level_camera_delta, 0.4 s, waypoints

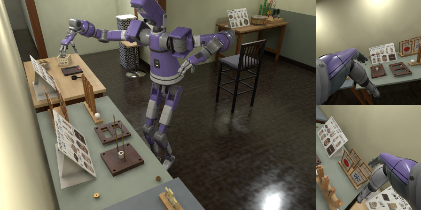R -650 626 1811, 0 100 0, -60 0 -80, 96, tips 15 -12 123, 24 105 124, 6 106 125, -10 40 66. L 156 605 1406, -41 91 9, 72 26 64, 96, tips 15 12 123, 21 -106 124, 4 -106 125, -13 -107 122. Base. Camera 1095, -1 51 86, 100 2 0

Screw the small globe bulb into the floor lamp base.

R500500500t500500500i499500500m500500500r500500500 L500500500 B562568515
